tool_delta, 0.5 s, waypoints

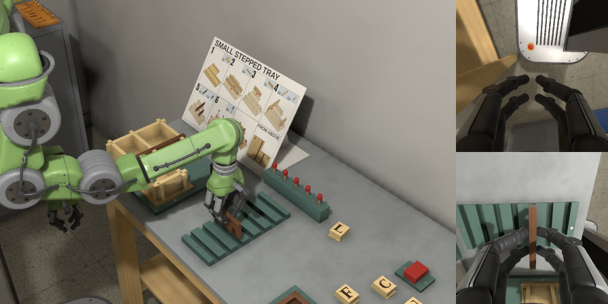R -8 1096 1169, 1 100 0, -77 1 -64, 6, tips 19 -10 146, 18 13 146, -18 12 146, -18 -10 146. L -510 1350 1390, 0 100 0, -91 0 -41, 9, tips 18 13 147, 18 -12 146, -18 -12 147, -18 13 146. Base. Camera 1980, 0 61 79, 100 0 0

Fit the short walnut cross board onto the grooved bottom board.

R432505442499500543494t500516492i500478489m500477488r500522489 L499500500500500500499t500500500i500500500m500500500r500500501 B500499500
